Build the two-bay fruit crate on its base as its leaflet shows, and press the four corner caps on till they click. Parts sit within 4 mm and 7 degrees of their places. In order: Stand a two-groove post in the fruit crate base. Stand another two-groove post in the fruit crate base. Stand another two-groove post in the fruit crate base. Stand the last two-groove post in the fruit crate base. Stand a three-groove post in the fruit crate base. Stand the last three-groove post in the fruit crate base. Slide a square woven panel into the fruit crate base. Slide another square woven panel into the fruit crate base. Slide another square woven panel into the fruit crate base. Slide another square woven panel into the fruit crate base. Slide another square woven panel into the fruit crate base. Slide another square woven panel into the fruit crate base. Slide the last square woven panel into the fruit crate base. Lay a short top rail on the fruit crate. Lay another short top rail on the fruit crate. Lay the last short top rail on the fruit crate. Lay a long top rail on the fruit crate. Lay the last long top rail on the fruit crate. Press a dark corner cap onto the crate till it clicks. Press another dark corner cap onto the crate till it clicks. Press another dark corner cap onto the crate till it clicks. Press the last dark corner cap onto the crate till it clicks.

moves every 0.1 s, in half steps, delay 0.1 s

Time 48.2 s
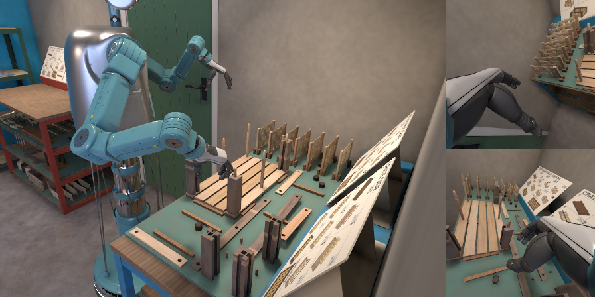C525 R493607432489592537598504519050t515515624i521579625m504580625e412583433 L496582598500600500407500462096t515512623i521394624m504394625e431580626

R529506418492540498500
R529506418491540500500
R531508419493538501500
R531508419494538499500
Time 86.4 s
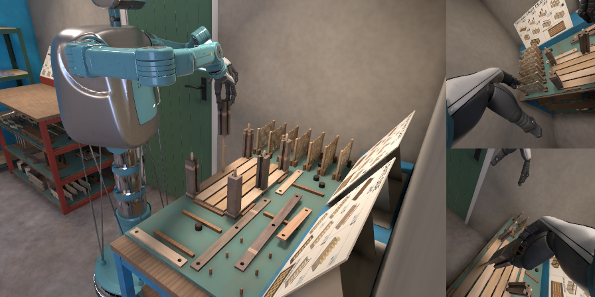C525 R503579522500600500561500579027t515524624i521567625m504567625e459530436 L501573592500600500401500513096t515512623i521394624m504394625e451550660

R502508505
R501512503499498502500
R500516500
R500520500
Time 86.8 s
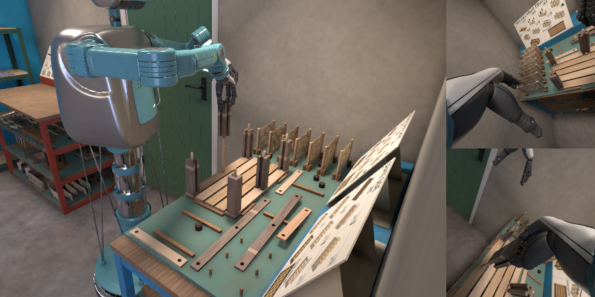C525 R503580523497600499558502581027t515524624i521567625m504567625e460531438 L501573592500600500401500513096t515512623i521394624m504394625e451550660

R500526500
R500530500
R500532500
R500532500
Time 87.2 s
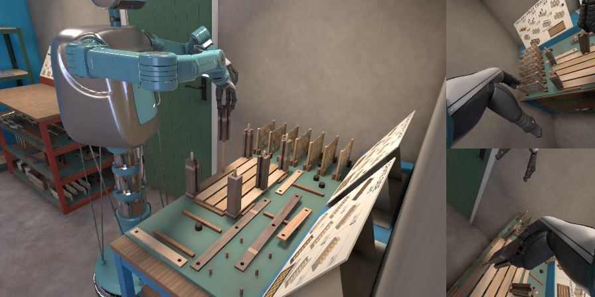C525 R503585523497600499558502581027t515524624i521567625m504567625e460534438 L501573592500600500401500513096t515512623i521394624m504394625e451550660

R500532500
R500532500
R500542500
R500556500e502524505
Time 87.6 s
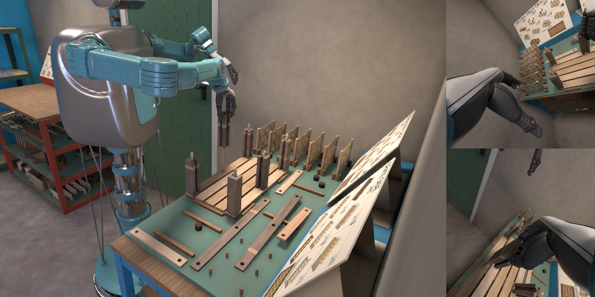C525 R503591523497600499558502581027t515524624i521567625m504567625e460538438 L501573592500600500401500513096t515512623i521394624m504394625e451550660

R500574500e500532504
R500586500e497542505
R498590499e497548510
R498584499
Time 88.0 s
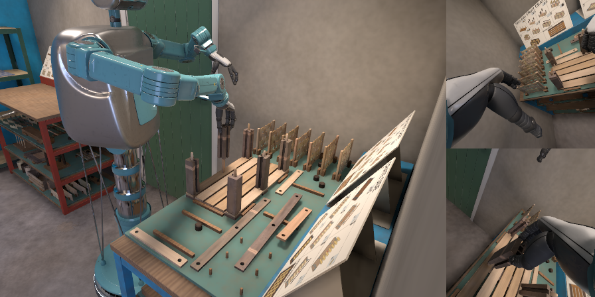C525 R503607523497600499558502581027t515524624i521567625m504567625e460545439 L501573592500600500401500513096t515512623i521394624m504394625e451550660

R500568500
R500550500
R500530500
R500516500
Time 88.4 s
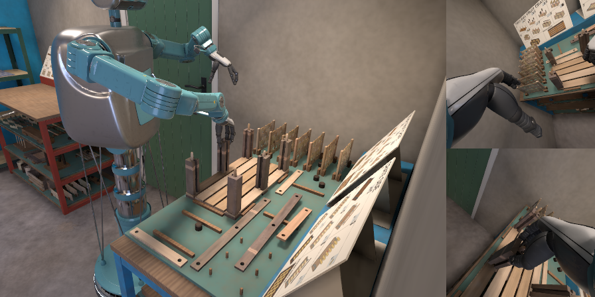C525 R503621523497600499558503581027t515524624i521567625m504567625e459553441 L501573592500600500401500513096t515512623i521394624m504394625e451550660

hold
Rt501510498i500491498m500496499
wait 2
Rt500505499i500496499m500499500
Rt500500499i499500500m500501500
Rt500499500i500501500
Rt500498500i500502500m500502500
R498502499t500497501i500502500m500502500
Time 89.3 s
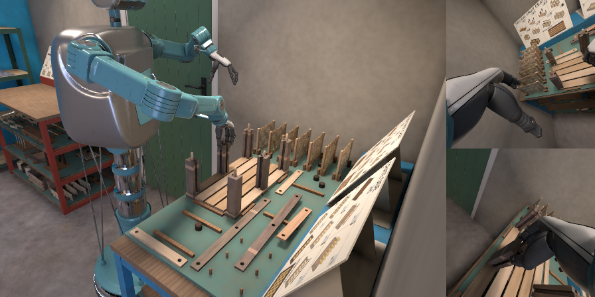C525 R503623523497600499558502581026t515526623i521568626m504567625e459554442 L501573592500600500401500513096t515512623i521394624m504394625e451550660

Rt500496501i500503500m500503500
Rt500488501i500509500m500508500
Rt500486501
Rt500484501m500506501
Rt500484501
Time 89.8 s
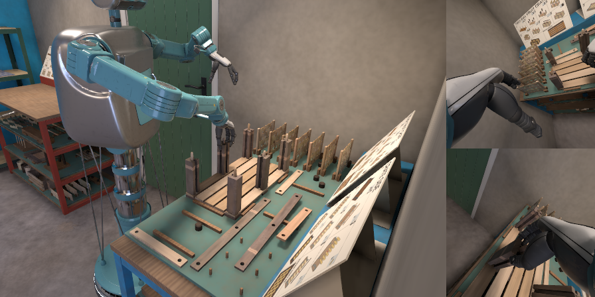C525 R503623523497600499558502581033t515525624i521574626m504573625e459554442 L501573592500600500401500513096t515512623i521394624m504394625e451550660

Rt500491500
Rt500502500
R502488501i500502500m501502500
R500470500
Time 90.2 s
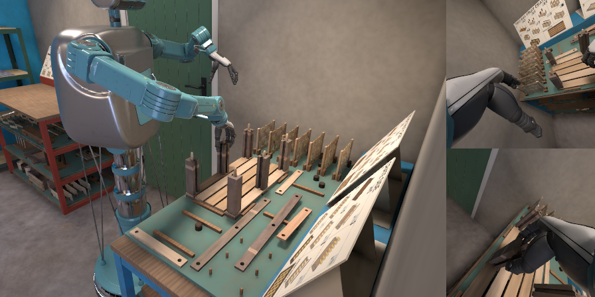C525 R503624523497600499558502581051t515510625i521577626m504577626e459554442 L501573592500600500401500513096t515512623i521394624m504394625e451550660

R502446496500502500500
R503428490500506500500
R506422476500516500500e496454475
R511430458501528498500
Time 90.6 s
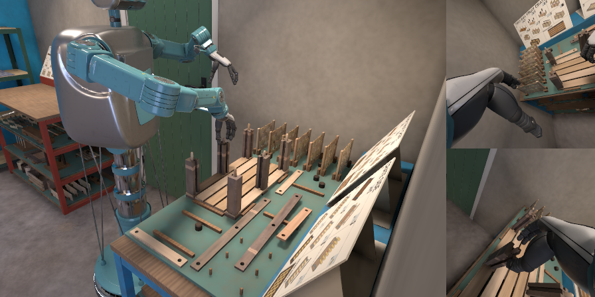C525 R503616522497600499559502581050t515514625i521579626m504579626e459549439 L501573592500600500401500513096t515512623i521394624m504394625e451550660

R515442444499536497500
R515450435501538498500
R516456433501538498500
R516462438500534500500
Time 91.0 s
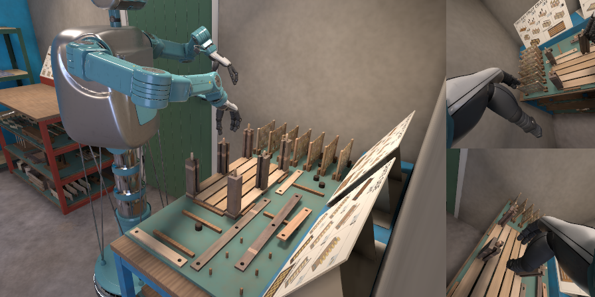C525 R505602513499600500574501567050t515514625i521579626m504579626e455542431 L501573592500600500401500513096t515512623i521394624m504394625e451550660

R514468449498528499500
R510476460498518499500
R507484474500508500500
hold
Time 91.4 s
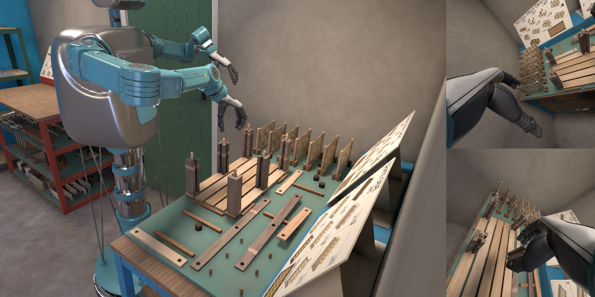C525 R508594500500600500588500547050t515514625i521579626m504579626e450539426 L501573592500600500401500513096t515512623i521394624m504394625e451550660

R502500496
hold
hold
hold
B501501495
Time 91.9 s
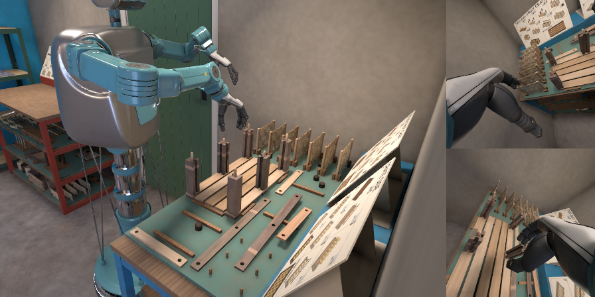C525 R509593499499600500588500547050t515514625i521579626m504579626e449539425 L501573592500600500401500513096t515512623i521394624m504394625e451550660

B502503486
B503506475
B504508464
B506509455
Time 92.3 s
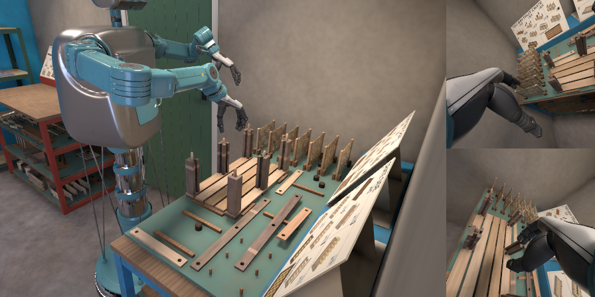C525 R508593494500600500591500542050t515514625i521579626m504579626e446539424 L505573588500600500402500518096t515512623i521394624m504394625e457550658

B507511447
B508513439
B509514432
B510515427
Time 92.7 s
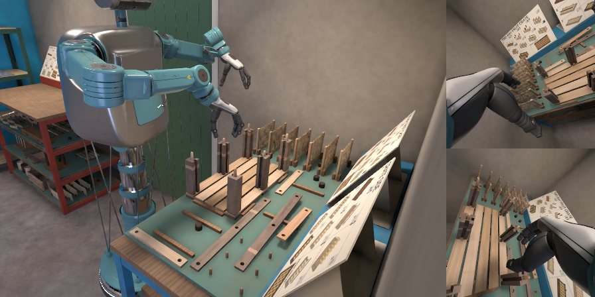C525 R502593480500600500597500526050t515514625i521579626m504579626e430539422 L515573573500600500406500535096t515512623i521394624m504394625e478550651

B511516424
B511516422
B511516421
B511516421
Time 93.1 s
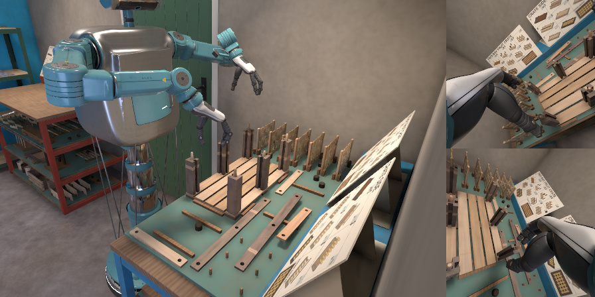C525 R492593462500600500600500503050t515514625i521579626m504579626e408539422 L526573550499600500417499556096t515512623i521394624m504394625e507550635

B511516422
B510516426
B509515431
B508513437
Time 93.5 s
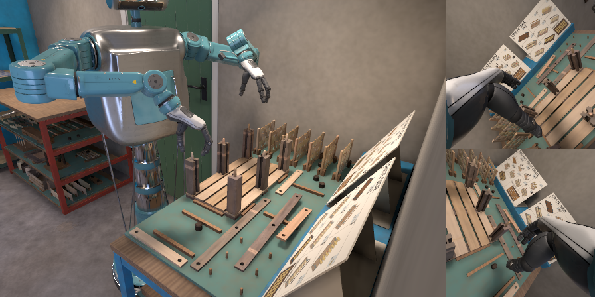C525 R479593449500600501598500482050t515514625i521579626m504579626e386539428 L530573528499600500430499571096t515512623i521394624m504394625e532550612

B508511444
B507510452
B505508460
B503506470
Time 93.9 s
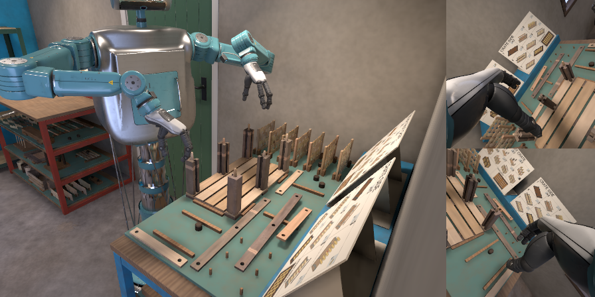C525 R465593440500600501593500464050t515514625i521579626m504579626e371539435 L530573507500600500445499583096t515512623i521394624m504394625e547550591

B502504481
B501502492
hold
hold
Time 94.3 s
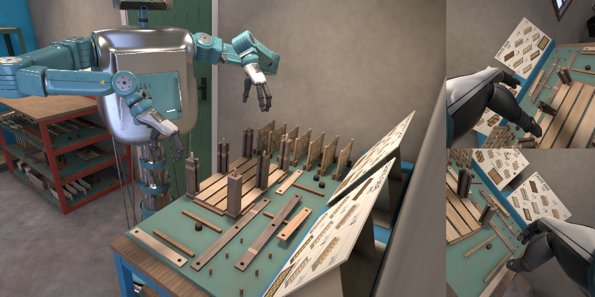C525 R461593438500600501592500460050t515514625i521579626m504579626e366539439 L529573502500600500449500586096t515512623i521394624m504394625e551550583

hold
hold
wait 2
Li501500500
Lm501500500
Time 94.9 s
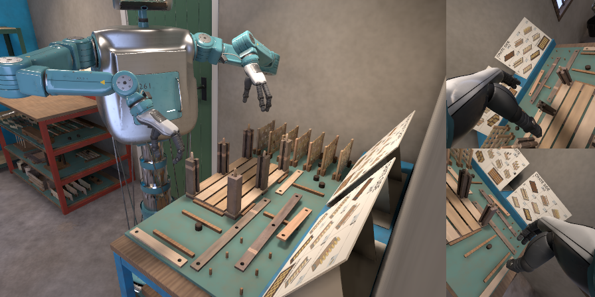C525 R461593438500600501592500460050t515514625i521579626m504579626e366539439 L529573503500600500449500586096t515512623i522395624m504394625e551550583

Li502500500m502500500
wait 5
L512490507t500496501i501507501m500504500
L529484514t500491501i501513501m500510500
L553494524500496500500t500489501i500514501m500512500
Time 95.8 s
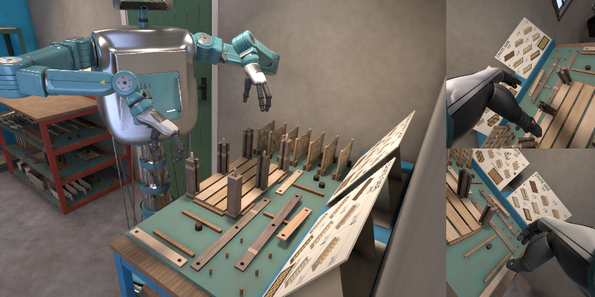C525 R461593438500600501592500460050t515514625i521579626m504579626e366539439 L529573503500600500449500586096t515512623i523395624m506394625e551550584

L571512532500494500500t500487500i500511500m500512500
L584526539500490500500t500488500i500511500m500512500
L589536542500488500500t500488500i500511500m500512500
L593542542500488500500t500487500i500511500m500512500
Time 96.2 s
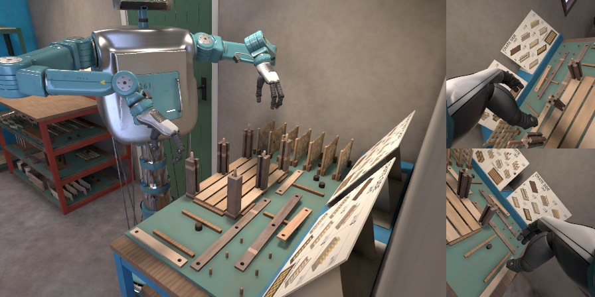C525 R461593438500600501592500460050t515514625i521579626m504579626e366539439 L544574509499600500445499584069t515496624i524414626m506410625e550542598

L593544542500488500500t500489500i500512500m500512500
L593544542498488499500t500490500i500512500m500512500
L592544541499488497500t500491500i500506500m500511500
L592544541501488498500t500492500i500504500m500505500
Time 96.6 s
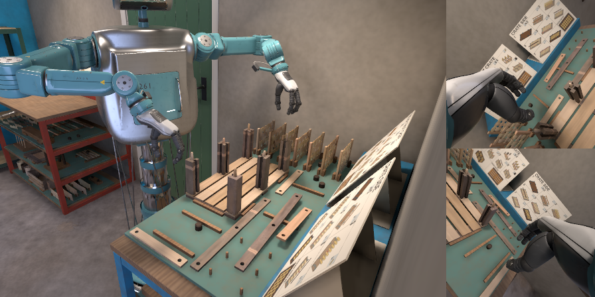C525 R461593438500600501592500460050t515514625i521579626m504579626e366539439 L563583517499600500438499579040t515482624i524429626m506426625e546532610

L592544541500488500500t500497500m500503500
L592544544500488500500t500501500
L592544544499488497500t500496499i500503499m500504499
L593544542499488497500t500498500i500500499m501501500
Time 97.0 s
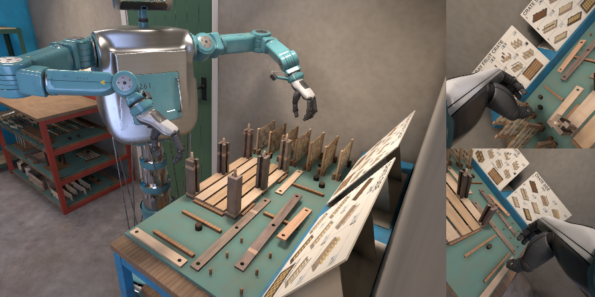C525 R461593438500600501592500460050t515514625i521579626m504579626e366539439 L582592526499600500432499573029t515476625i524433626m506432625e544529612

L592544541500488500500
L592544541500486500500i500499500
L589546542501486498500m500499500
L585546540501488498500
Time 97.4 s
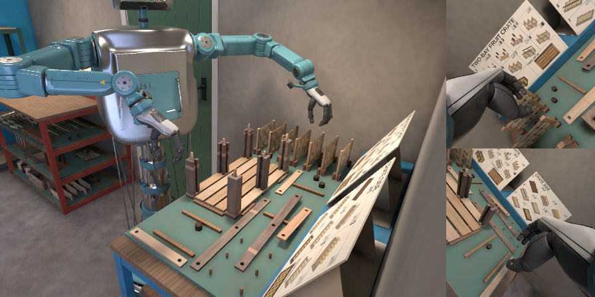C525 R461593438500600501592500460050t515514625i521579626m504579626e366539439 L601601534499600500426499567026t515474624i524433625m507433625e546534610

L579546534501490498500
L567546527499492497500
L551544523
L533540515501498498500
